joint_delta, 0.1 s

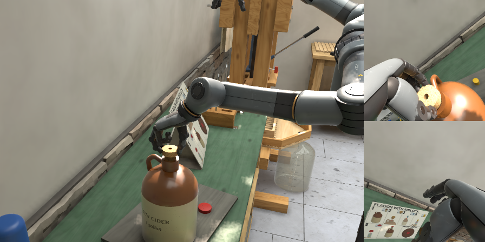R joints 103 41 -53 79 -109 100 -124, 556 31 1480, 0 0 -100, 100 0 0, 96, tips 17 -13 122, 29 106 124, 6 107 125, -18 107 121. L joints -35 76 20 115 57 -50 33, 453 539 1130, 0 -1 -100, -96 -26 1, 37, tips 18 -20 124, 26 -74 125, 6 -72 124, -14 -43 56. Torso joints 864. Camera -70 1270 1622, 50 -76 -41, -83 -56 3

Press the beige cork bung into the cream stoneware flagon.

R500497499494499498497500 L507501488494498505500485t503462486i498523494m500518494r500500500
